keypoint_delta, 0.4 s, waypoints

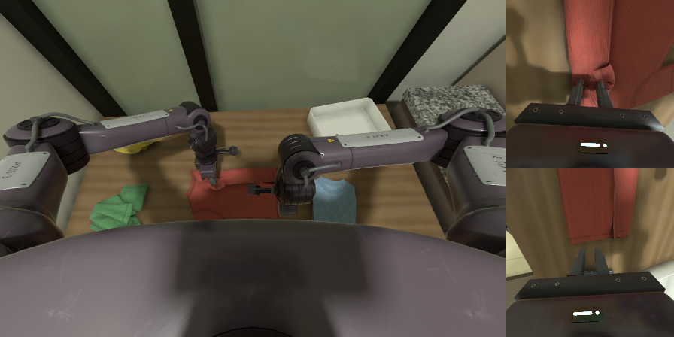R 88 605 191, -1 98 21, -3 -21 98, 18. L -147 705 302, 0 99 -15, 4 -15 -99, 24. Base. Head 0 64. Camera 724, 0 90 43, 100 0 0

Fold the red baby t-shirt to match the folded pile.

R499500500501500500501500500 L499502494500503517501497485 B500500500 E503499
